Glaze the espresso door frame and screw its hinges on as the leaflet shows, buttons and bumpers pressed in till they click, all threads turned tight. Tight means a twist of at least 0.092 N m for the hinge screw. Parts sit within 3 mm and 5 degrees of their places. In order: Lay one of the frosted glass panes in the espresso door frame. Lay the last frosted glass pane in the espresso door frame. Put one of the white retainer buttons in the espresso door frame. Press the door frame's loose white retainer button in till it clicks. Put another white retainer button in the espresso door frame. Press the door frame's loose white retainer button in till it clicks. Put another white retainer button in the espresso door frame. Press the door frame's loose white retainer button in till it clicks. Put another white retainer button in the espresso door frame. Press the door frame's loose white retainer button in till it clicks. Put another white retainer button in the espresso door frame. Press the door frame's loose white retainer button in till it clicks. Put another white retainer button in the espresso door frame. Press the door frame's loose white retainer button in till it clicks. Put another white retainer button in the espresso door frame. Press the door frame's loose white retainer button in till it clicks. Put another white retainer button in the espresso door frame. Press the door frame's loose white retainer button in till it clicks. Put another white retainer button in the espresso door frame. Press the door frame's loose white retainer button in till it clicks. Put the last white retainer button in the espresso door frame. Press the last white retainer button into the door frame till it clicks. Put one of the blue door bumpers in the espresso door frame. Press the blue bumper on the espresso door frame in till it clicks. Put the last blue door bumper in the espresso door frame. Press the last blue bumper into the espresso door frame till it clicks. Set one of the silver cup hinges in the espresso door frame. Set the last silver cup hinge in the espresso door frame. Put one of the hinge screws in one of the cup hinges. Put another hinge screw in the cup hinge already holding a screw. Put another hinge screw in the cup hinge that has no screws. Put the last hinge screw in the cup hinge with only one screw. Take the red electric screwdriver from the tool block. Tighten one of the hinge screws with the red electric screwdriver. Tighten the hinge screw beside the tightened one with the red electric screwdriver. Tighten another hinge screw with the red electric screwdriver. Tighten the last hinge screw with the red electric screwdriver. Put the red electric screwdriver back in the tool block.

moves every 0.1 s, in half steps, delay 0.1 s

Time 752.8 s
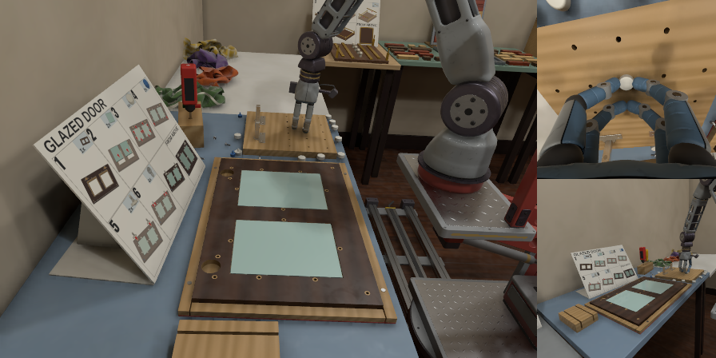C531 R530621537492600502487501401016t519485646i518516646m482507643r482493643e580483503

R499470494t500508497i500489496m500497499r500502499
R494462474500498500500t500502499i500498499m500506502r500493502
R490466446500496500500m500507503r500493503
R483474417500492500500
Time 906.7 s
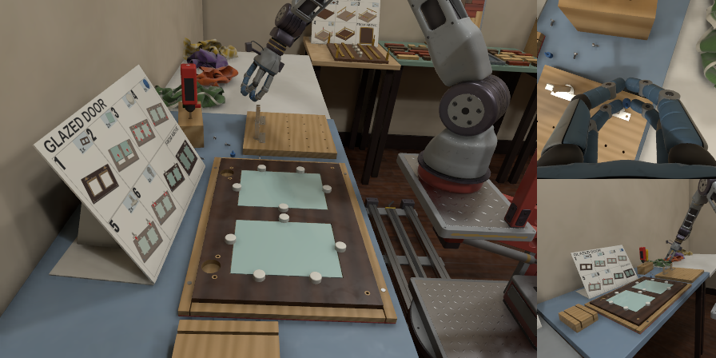C531 R490603554450585483466499594000t518492645i518506644m482513646r482487646e574491516

R542500461484492536500
R543502460484492536500
R543506460484492536500
R543508460484492536500
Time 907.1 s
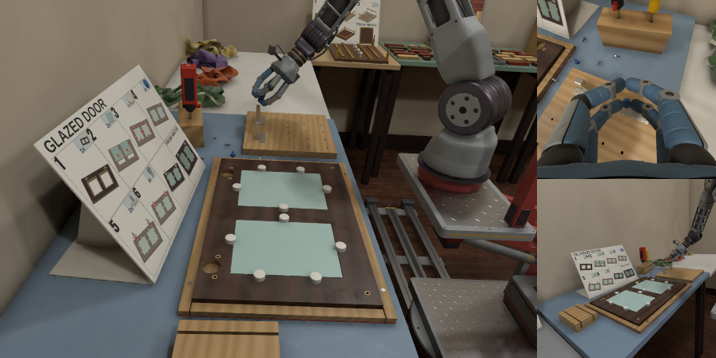C531 R498603545432568471461499592000t518492645i518506644m482513646r482487646e581488518

R542514461483490537500
R543518460482490536500
R542526461483492534500
R540532462483492534500
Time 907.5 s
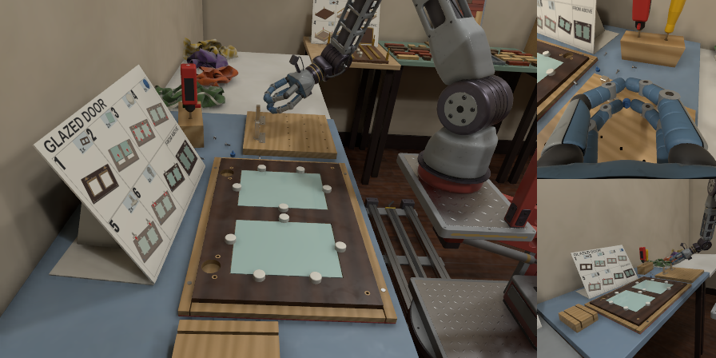C531 R507605537420545461455499590000t518492645i518506644m482513646r482487646e583492526

R532542469481492533500
R525548476481492530500
R515546486487494522500
R507536493493496513500
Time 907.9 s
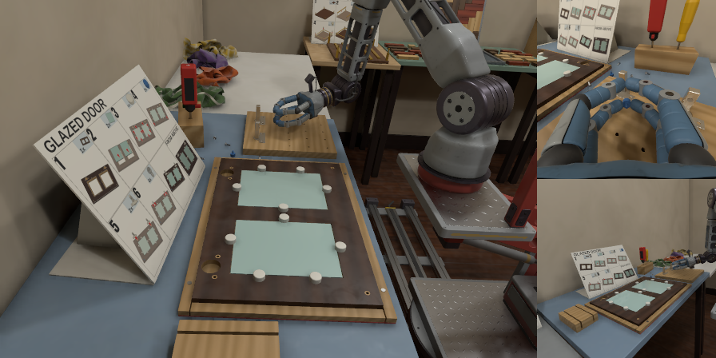C531 R513613531415521452451499587000t518492645i518506644m482513646r482487646e579506540

R501520498
hold
R500500500
hold
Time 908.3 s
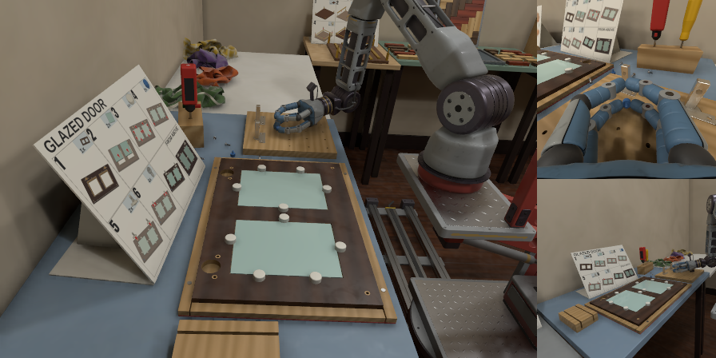C531 R513617530414517451450499587000t518492645i518506644m482513646r482487646e577513545

R500500500
R500506500
R500510500
R499512502498500499500
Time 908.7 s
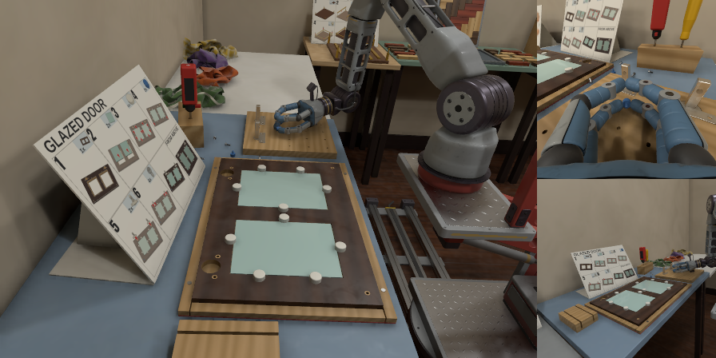C531 R513617530415517451450499587000t518492645i518506644m482513646r482487646e577514545

R499508502
R500506500
hold
Rt500498500i500502500m500496498r500504498
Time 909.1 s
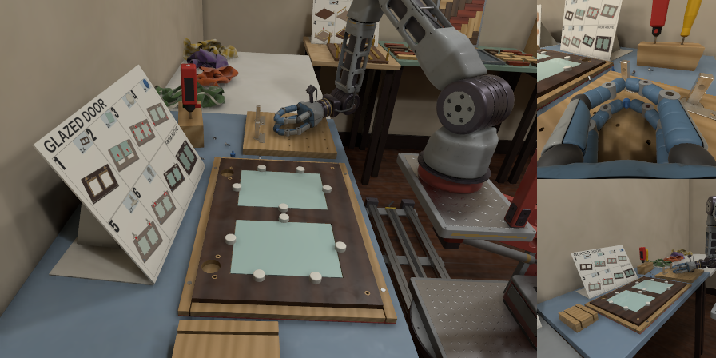C531 R513619530415517451450500587000t518492645i518506644m482513646r482487646e576515546

Rt500493501i500508502m500502500r500498500
Rt500490501i500512502m500506500r500494500
Ri500511502m500506501
Rt500495501
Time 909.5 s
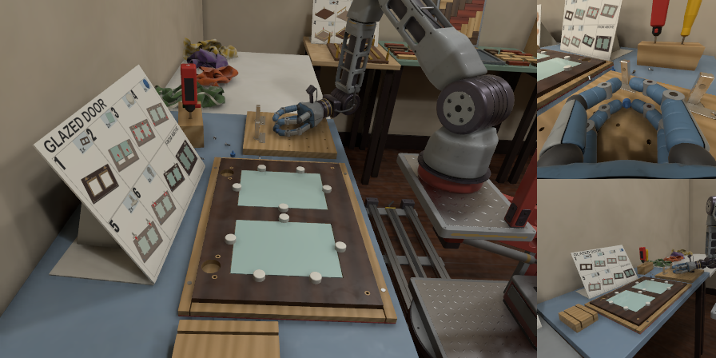C531 R513619530415517451450500587014t518484646i518514646m482516646r482484646e576515546

hold
Rm500501500
hold
hold
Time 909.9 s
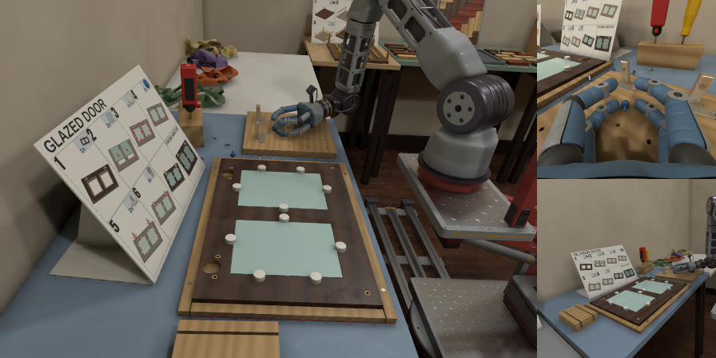C531 R513619530415517451450500587022t518481647i518519647m482519647r482481646e576515546

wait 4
R500488500502500497500
R500478500505500493500i500501500
R497476498510500483500
R495488497516500474500
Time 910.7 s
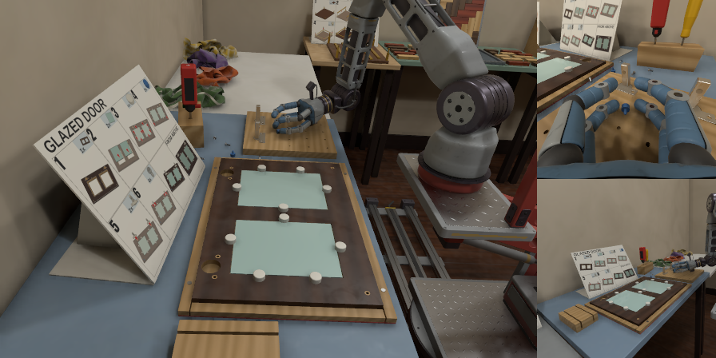C531 R513616530415521451450499587022t518481647i518519647m482519647r482481646e577512544

R495490494520500468500
R493494495520500465500
R493492495520502465500
R493494495520502465500
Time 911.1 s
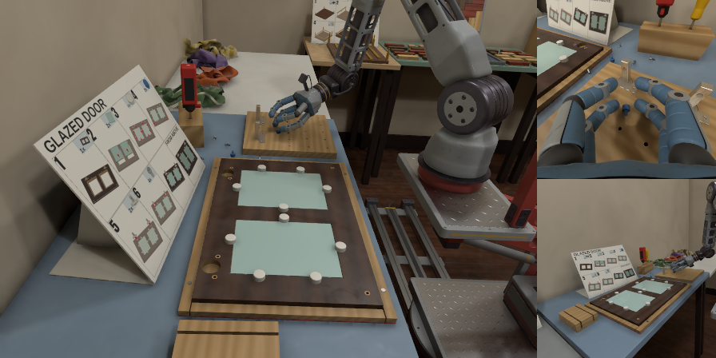C531 R512615529423546456450500587023t518481647i518519647m482519647r482481646e579499533

R495494494520500465500
R493494495519500467500
R493494495519500467500
R492494494520500465500
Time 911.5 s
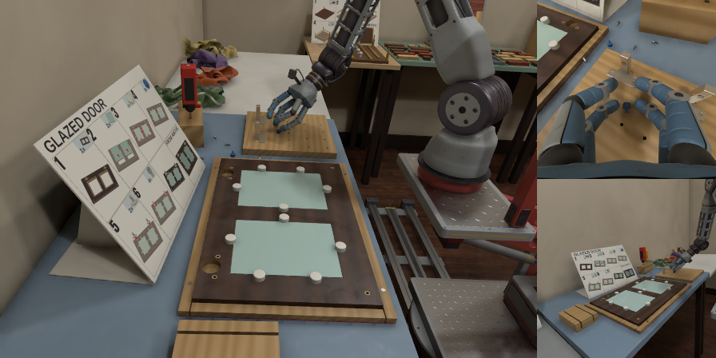C531 R511614529436568464451500587023t518481647i518520647m482519647r482481646e581489520

R491494496522500466500
R492494494522502466500
R493496495519502467500
R492496494518500468500
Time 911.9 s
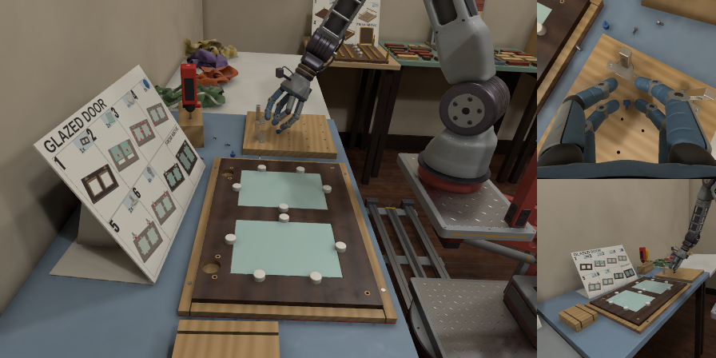C531 R510614528454586476452499587023t518481647i518520647m482519647r482481646e581484509

R492498497517500470500
R492496494515502472500
R492498497515502472500
R493498495517500473500
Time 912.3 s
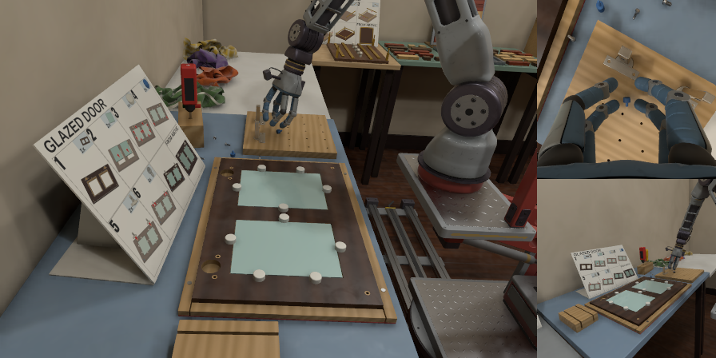C531 R509613527473595486452499588023t518481647i518520647m482519647r482481646e578483502

R495502497513500478500
R497502498509502484500
hold
hold
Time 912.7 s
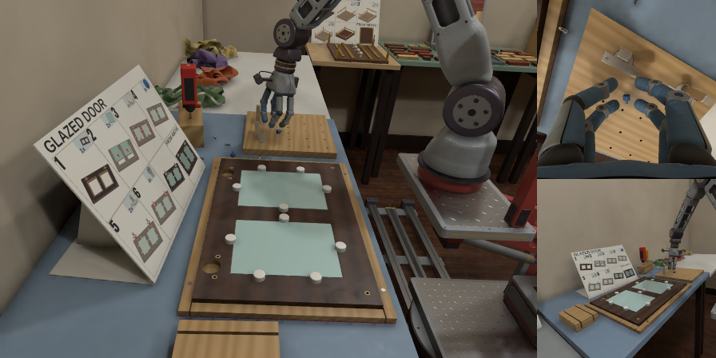C531 R508614527487599494452499588023t518481647i518520647m482519647r482481646e575484499

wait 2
R500518500
R502534501500502500500
R502540501
R500532500
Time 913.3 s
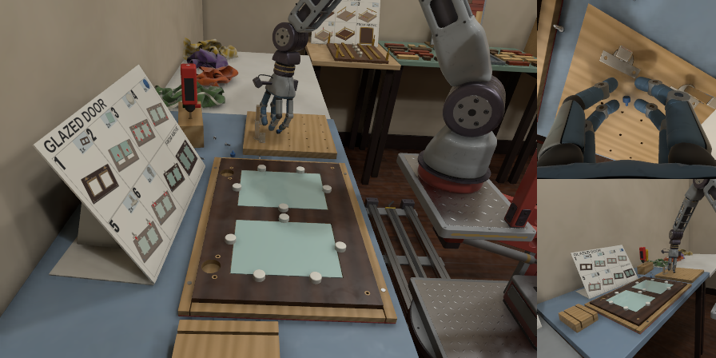C531 R508617527487599494453499588023t518481647i518520647m482519647r482481646e572485500

R498520499
hold
Rr500499501
Rt500502500i500498500m500499501r500500501
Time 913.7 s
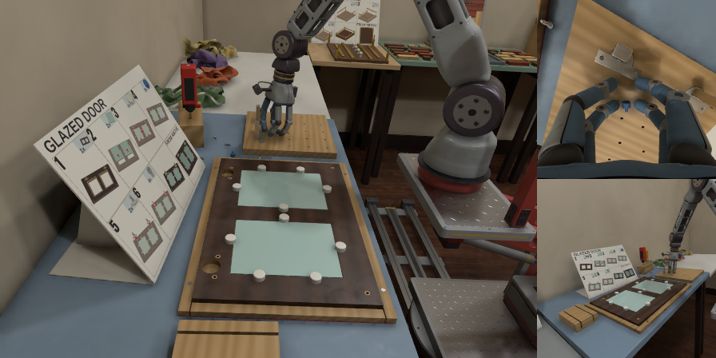C531 R508621527487599494453499588023t518481647i518520647m482519646r482481646e570487501

Rt500506500i500495500m500496501r500504501
Ri500495500
Rt500506500i500494500m500495500r500505500
Rt500504500i500494500m500494500r500506500
Ri500496500m500494500r500506500
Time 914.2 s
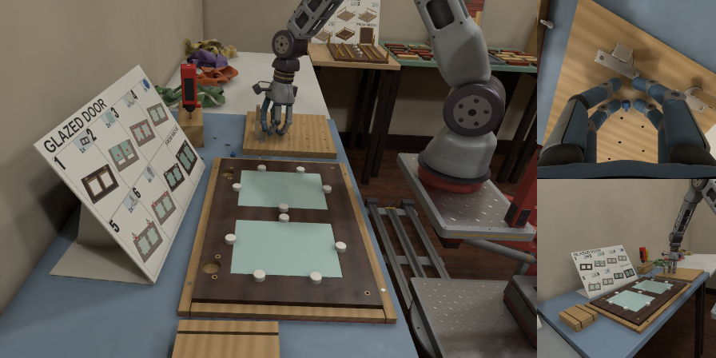C531 R508621527487599494453499588012t518487647i518515647m482517647r482484647e570487501

Rt500503498i500496498m500494498r500505498
Rt500501500i500499500m500495500r500503500
Rm500495499
Rt500499501m500495500
